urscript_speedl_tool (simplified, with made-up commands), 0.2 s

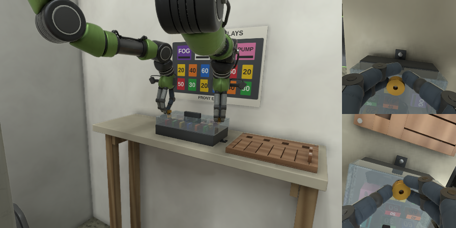R 175 180 778, -1 100 -7, -19 -7 -98, 13, tips 0 -15 144, 12 14 146, -12 16 146. L -19 180 906, -6 100 -4, 53 7 84, 8, tips 0 13 144, 12 -5 144, -12 -20 146. Base. Camera 1118, 0 22 98, 100 -1 0

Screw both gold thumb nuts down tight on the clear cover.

right: speedl(in_tool([0.000, 0.001, -0.003, 0.00, 0.00, 0.00]), a=5)
right: rq_move(255)
right: set_thumb([0.000, -0.065, 0.028])
right: set_index([0.000, 0.055, 0.021])
right: set_middle([0.000, 0.065, 0.028])
left: speedl(in_tool([0.000, -0.001, -0.005, 0.00, 0.00, 0.00]), a=5)
left: rq_move(239)
left: set_thumb([0.000, 0.043, 0.010])
left: set_index([0.000, -0.041, 0.007])
left: set_middle([0.000, -0.035, 0.008])
set_base([0.000, 0.000, 0.00])
